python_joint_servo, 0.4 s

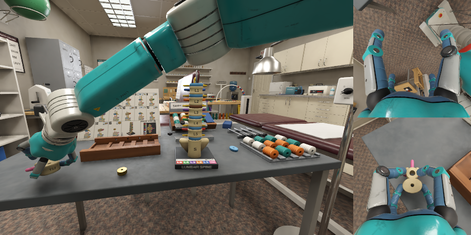R joints 103 8 -113 63 -123 23 32, 615 125 67, 60 46 -66, 6 -84 -53, 47, tips 0 -24 120, 21 0 119, 0 36 123, -36 0 123. L joints 97 76 -56 119 -62 104 -20, 361 259 307, 0 0 -100, 0 -100 0, 126, tips 0 73 123, 73 0 123, 0 -73 123, -73 0 123. Torso joints 343. Base. Head -27 11. Camera 162 -42 248, 88 -44 -19, -45 -89 0
right.servo_j([1.792, 0.148, -1.964, 1.093, -2.143, 0.409, 0.552])
right.gripper.move(0.047)
right.move_thumb(0.000, -0.024, 0.120)
right.move_index(0.021, 0.000, 0.119)
right.move_middle(0.000, 0.036, 0.123)
right.move_ring(-0.036, 0.000, 0.123)
left.servo_j([1.686, 1.332, -0.980, 2.079, -1.087, 1.820, -0.350])
left.gripper.move(0.126)
left.move_thumb(0.000, 0.073, 0.123)
left.move_index(0.073, 0.000, 0.123)
left.move_middle(0.000, -0.073, 0.123)
left.move_ring(-0.073, 0.000, 0.123)
torso.move(0.343)
base.move(0.000, 0.000, 0.000)
head.move(-0.466, 0.193)

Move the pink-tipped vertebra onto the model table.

right.servo_j([1.711, 0.109, -1.968, 1.029, -2.247, 0.391, 0.605])
right.gripper.move(0.033)
right.move_middle(0.000, 0.022, 0.119)
right.move_ring(-0.021, 0.000, 0.119)
left.servo_j([1.688, 1.332, -0.979, 2.077, -1.085, 1.822, -0.351])
torso.move(0.342)
head.move(-0.466, 0.195)
